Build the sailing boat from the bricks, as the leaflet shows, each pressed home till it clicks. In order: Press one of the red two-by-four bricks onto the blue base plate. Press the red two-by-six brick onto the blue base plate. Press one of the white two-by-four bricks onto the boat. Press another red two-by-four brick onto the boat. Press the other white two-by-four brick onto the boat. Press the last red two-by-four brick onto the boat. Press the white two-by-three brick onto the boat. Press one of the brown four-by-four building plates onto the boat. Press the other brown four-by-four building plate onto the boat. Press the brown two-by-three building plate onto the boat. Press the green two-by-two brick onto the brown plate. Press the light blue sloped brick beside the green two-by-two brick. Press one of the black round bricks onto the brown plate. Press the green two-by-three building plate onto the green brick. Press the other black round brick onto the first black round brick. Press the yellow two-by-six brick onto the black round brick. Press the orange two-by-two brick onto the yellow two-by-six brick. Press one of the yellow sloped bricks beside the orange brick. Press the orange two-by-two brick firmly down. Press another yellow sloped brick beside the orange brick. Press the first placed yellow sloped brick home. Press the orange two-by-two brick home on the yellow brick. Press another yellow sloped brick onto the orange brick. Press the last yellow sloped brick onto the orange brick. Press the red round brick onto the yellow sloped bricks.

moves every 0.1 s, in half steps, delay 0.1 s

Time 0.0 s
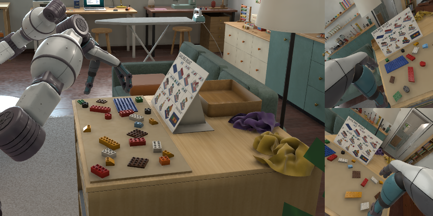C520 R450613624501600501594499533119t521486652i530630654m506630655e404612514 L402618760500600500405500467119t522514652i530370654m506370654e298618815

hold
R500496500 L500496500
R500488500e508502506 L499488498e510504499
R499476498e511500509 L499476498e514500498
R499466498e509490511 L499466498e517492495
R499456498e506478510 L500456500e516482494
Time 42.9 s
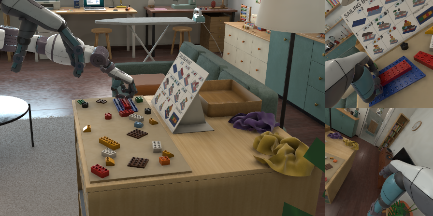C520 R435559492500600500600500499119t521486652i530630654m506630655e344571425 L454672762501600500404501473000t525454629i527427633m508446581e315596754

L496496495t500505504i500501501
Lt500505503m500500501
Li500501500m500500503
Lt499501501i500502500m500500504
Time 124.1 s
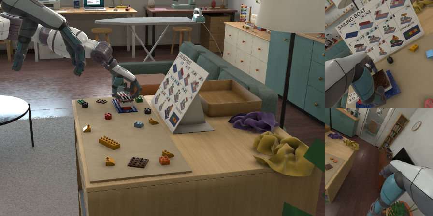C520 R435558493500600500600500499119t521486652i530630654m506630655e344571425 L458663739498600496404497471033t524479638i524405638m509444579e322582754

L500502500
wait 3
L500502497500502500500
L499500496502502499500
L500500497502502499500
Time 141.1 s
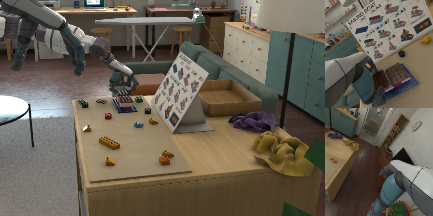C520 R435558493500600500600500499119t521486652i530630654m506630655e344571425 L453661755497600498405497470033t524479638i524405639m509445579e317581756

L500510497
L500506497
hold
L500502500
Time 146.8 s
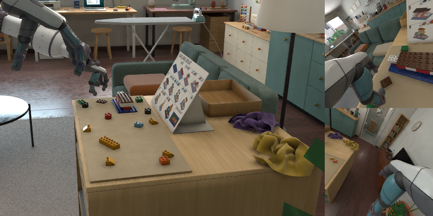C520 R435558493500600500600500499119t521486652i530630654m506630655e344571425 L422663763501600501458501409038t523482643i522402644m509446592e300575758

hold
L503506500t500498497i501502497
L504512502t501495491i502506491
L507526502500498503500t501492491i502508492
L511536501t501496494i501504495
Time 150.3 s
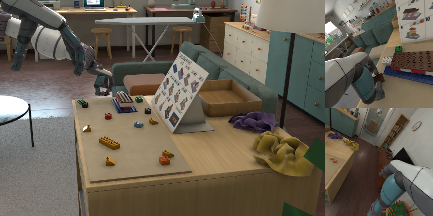C520 R434558492500600500600500499119t521486652i530630654m506630655e344571425 L430664765500600501441501419013t525465634i526419635m509444579e304577758

L562476513499564498500
L563494514499566498500
L563498514499562498500
L553500512499554498500
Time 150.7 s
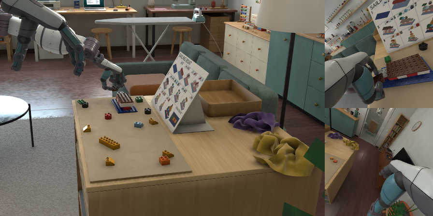C520 R435558493500600500600500499119t521486652i530630654m506630655e344571425 L441661767500600501415500447013t525465634i526419635m509444579e305577758

L540500510499542498500
L525500504497528497500
L514500504497514497500
L504500502499506498500
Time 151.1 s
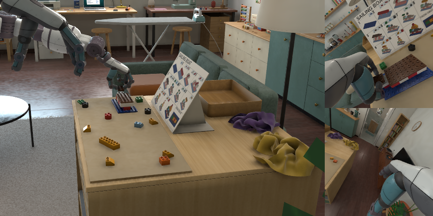C520 R435558493500600500600500499119t521486652i530630654m506630655e344571425 L449661769501600499404501472013t525465634i526419635m509444579e311580757

hold
hold
L502502499494498500500
L503504500487496498500
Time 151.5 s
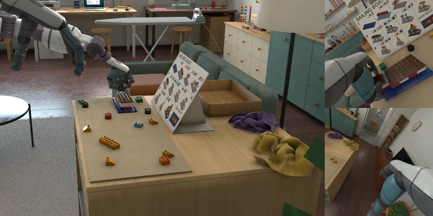C520 R435558493500600500600500499119t521486652i530630654m506630655e344571425 L449661768501600498404501472013t524465634i526419635m509444579e311580757

L504506502487496498500
L503508503489498499500
L501512502489498499500
L501516502486498499500
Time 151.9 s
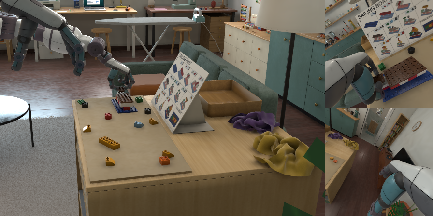C520 R435558493500600500600500499119t521486652i530630654m506630655e344571425 L449662768502599490405499470013t524465634i526419635m509444579e312581757

L500518500
L502514499494500500500
L500510497
L500506497
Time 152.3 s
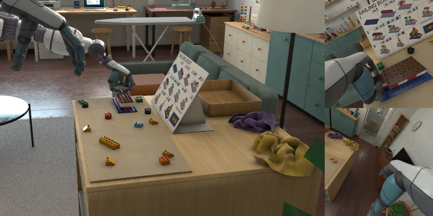C520 R435558493500600500600500499119t521486652i530630654m506630655e344571425 L450665768502599485405498470013t524465634i526419635m509444579e313582756

hold
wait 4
L500502497500498500500
L499502496500496500500
hold
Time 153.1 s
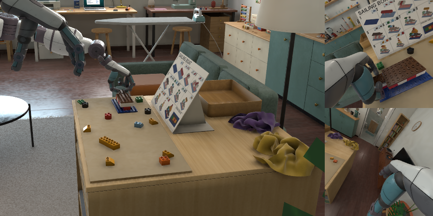C520 R435558493500600500600500499119t521486652i530630654m506630655e344571425 L450665767503599485405498469013t524465634i526419635m509444579e313582756

L500502497
L500502497
L497502497
L495502497
hold
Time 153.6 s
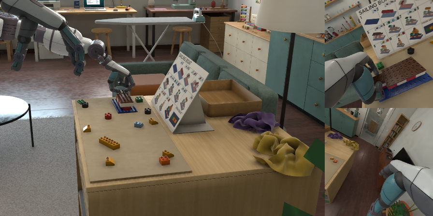C520 R435558493500600500600500499119t521486652i530630654m506630655e344571425 L449665767503599485405498468013t524465634i526419635m509444579e312582756

L499504498
L501508502
L503514503
L501522504
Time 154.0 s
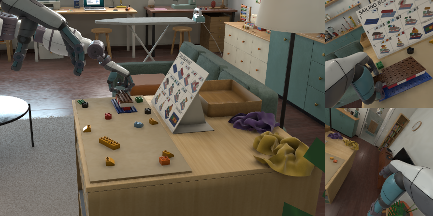C520 R434558492500600500600500499119t521486652i530630654m506630655e344571425 L449665767503599485405498468013t524465634i526420635m509444579e312582756

L498526504
L497530505501498502500
L498526504
hold
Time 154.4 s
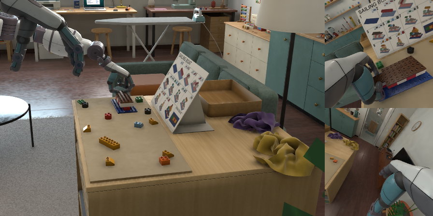C520 R434558492500600500600500499119t521486652i530630654m506630655e344571425 L449666767504599485405499467014t525466633i527420634m509444579e313582756

L500518503
L500510503
L500508503
hold
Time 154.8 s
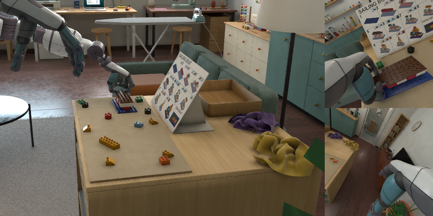C520 R434558492500600500600500499119t521486652i530630654m506630655e344571425 L449666767503599485405498468013t525466633i527420634m509444579e312582756

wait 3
L500508503t501491497i501508497
L500506500t500499500i500501500
L500504500t500501500i500499500
L500502500
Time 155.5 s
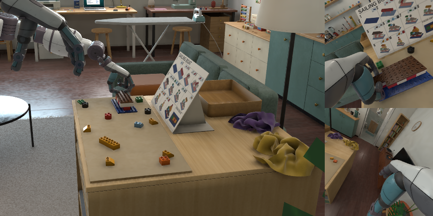C520 R435558492500600500600500499119t521486652i530630654m506630655e344571425 L449666767503599485405498467014t525466633i526420635m509444579e312582756

L500496500t500502500i500499500
L501488502t500502500i500498500
L504470502500492500500t500506500i499494500m500500501
L508454501503482500500t500504500m500501506
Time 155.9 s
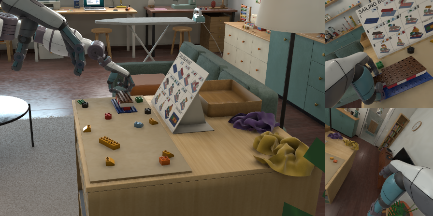C520 R435558493500600500600500499119t521486652i530630654m506630655e344571425 L449665767503599485406498467017t525468633i526418634m509444579e312582757

L517450498503466500500m500500507
L524458497504454502500i499498500m500500507e519494497
L530478498505442503500m500500507
L534488499508434503500i500499501m500501506
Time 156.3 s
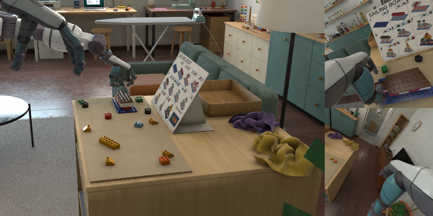C520 R434558493500600500600500499119t521486652i530630654m506630655e344571425 L453656767505599488417498445023t524472633i525412634m509444587e315580756

L534500499507430505500m500501505
L537500500507430505500
L537502500507432505500
L537502500507432508500e600524463
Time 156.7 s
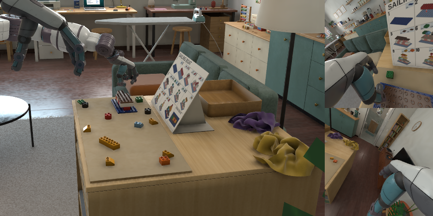C520 R435558493500600500600500499119t521486652i530630654m506630655e344571425 L459655768507600494451498413023t524472633i525412635m509446593e329586752

L537504500507430508500
L537506500505430509500
L536518498504432507500
L534526499502436509500
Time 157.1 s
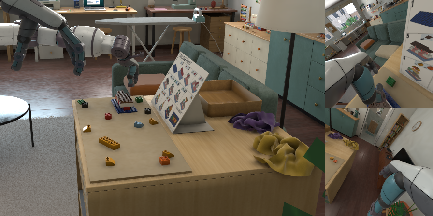C520 R435558493500600500600500499119t521486652i530630654m506630655e344571425 L466656768505600498497498400023t525472633i525412635m509446593e349591742

L528534499502444509500
L521532500502456506500e585516439
L513524499503472503500
L507512499503484503500
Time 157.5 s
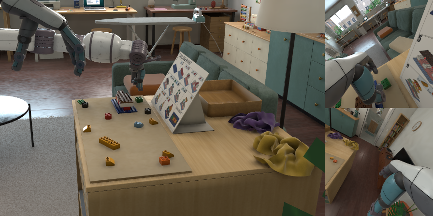C520 R435558493500600500600500499119t521486652i530630654m506630655e344571425 L471662768501600499532499405023t525472633i525412635m509446593e365594731

hold
L500504500
hold
hold
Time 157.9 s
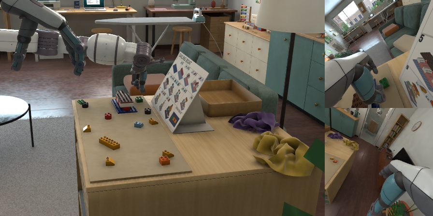C520 R435558493500600500600500499119t521486652i530630654m506630655e344571425 L472663768500600500536500407023t525472633i525412635m509446593e368595729

hold
L500504500
L498512501
L500526503500502500500
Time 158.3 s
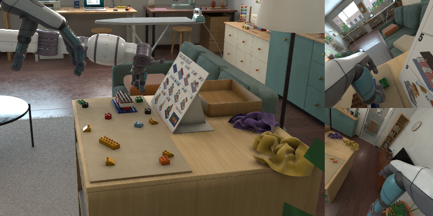C520 R435558493500600500600500499119t521486652i530630654m506630655e344571425 L472664768500600500536500407023t525472633i525412635m509446593e368595729

L500540506
L501546504
L501546504
L501534502
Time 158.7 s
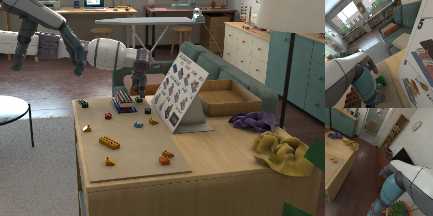C520 R435558493500600500600500499119t521486652i530630654m506630655e344571425 L472672769500600500535500406023t525472633i525412635m509446593e369599727

L500518500
L499506498
hold
hold
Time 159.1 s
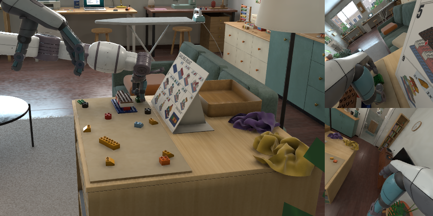C520 R435558493500600500600500499119t521486652i530630654m506630655e344571425 L472675769500600500535500406023t525472633i525412635m509446593e369600727

hold
Lt500498500i500502500
Lt499495500i500505500
Lt500492500i501509500
Lt500490500i501510500
Lt500492500i500505500
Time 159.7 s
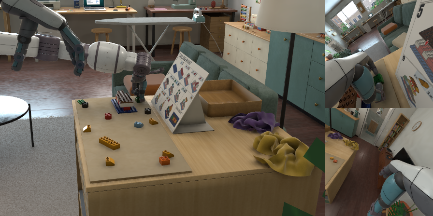C520 R435558493500600500600500499119t521486652i530630654m506630655e344571425 L472675769500600500535500406014t524466633i526418636m509446593e369600727

Lt500502499i500502498
Lt501497496i502508495m500500497
Lt501491494i502514493m500501496
Lt501488495m500500496
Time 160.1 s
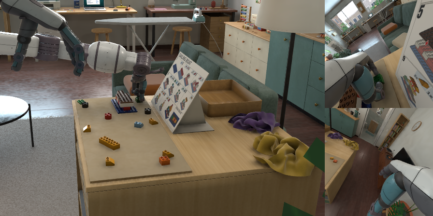C520 R435558493500600500600500499119t521486652i530630654m506630655e344571425 L472675769500600500535500406013t524467633i526420634m509446591e369600727

Lt501486495i503515494m500500496
Lm500500496
L500496500t501486494m500500496
L500486500500502500500i502515493m500500496
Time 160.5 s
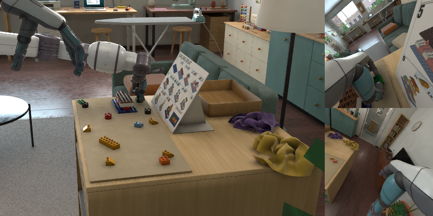C520 R435558493500600500600500499119t521486652i530630654m506630655e344571425 L472675769500600500535500406012t525466633i527420635m509446586e369600727

L498462494500510500500
L495440486500518500500m500500496e467468535
L490424474500534500500e444460552
L487422464499548498500e428458560
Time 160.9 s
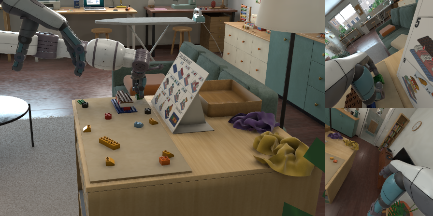C520 R435558493500600500600500499119t521486652i530630654m506630655e344571425 L472666767500600501527501404013t525466633i526420635m509446581e362595733

L480440456498560501500t501485494m500499498
L479458452498566501500
L479482449497570500500
L482494449497570500500
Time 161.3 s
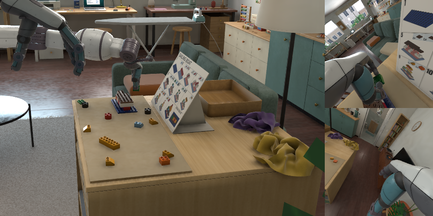C520 R435558493500600500600500499119t521486652i530630654m506630655e344571425 L468655759500600502486502401013t525466634i526420635m509445579e346589744

L479502449497570500500
L481502448497570500500
L479502449497570500500e430476529
L479504449496572498500
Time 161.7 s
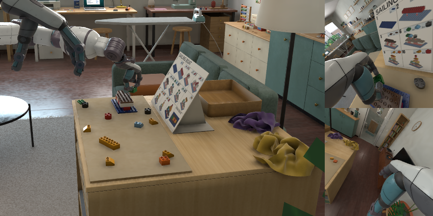C520 R435558493500600500600500499119t521486652i530630654m506630655e344571425 L464655748501600501442501419013t525466634i526420635m509445579e333586751

L479506452496570498500
L480510453497566500500
L486510459497556500500
L489510467496546498500
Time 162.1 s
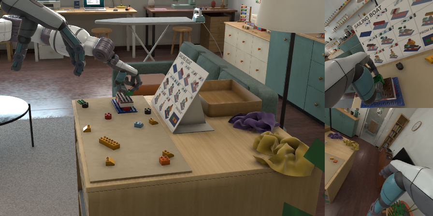C520 R435558493500600500600500499119t521486652i530630654m506630655e344571425 L460656738501600501411501454013t525466634i526420635m509445579e323584754

L491510481496530498500
L495506491497516500500
L499502496
hold
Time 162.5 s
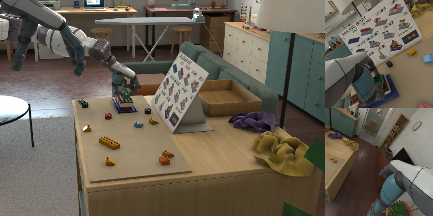C520 R435558493500600500600500499119t521486652i530630654m506630655e344571425 L458657735501600500404501471013t525466634i526420635m509445579e321583754

hold
hold
L501506502496500501500
L501510502494500502500
L501514502494500502500
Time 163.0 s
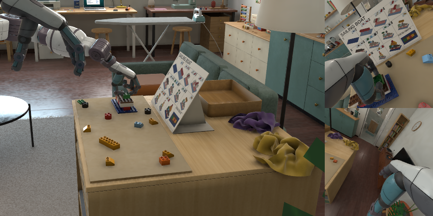C520 R435558493500600500600500499119t521486652i530630654m506630655e344571425 L459658735501600497404500471013t525466634i526420635m509445579e322583754

L501514502
L500514500498502501500
L500510500
L500506500500500500500
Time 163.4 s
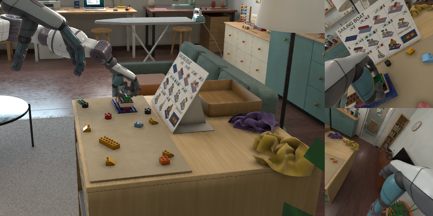C520 R435558493500600500600500499119t521486652i530630654m506630655e344571425 L459660735500600495404498472013t525466634i526420635m509445579e322584754

hold
hold
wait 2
L498502504500498500500
L497502505499498498500
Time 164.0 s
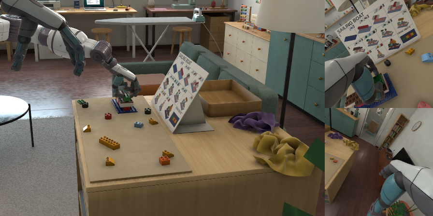C520 R435558492500600500600500499119t521486652i530630654m506630655e344571425 L459660735500600496404499471013t524466634i526420635m509445579e322584754

L497502503
L497500500
L500500500
hold
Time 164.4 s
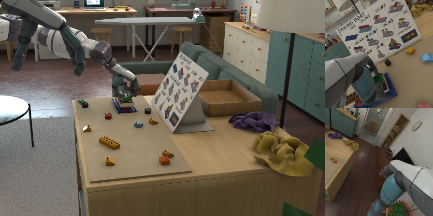C520 R435558493500600500600500499119t521486652i530630654m506630655e344571425 L458661735500600495404499471013t525466634i526420635m509445579e322584754

L504500502
hold
L503502500
L500502497
L499502498
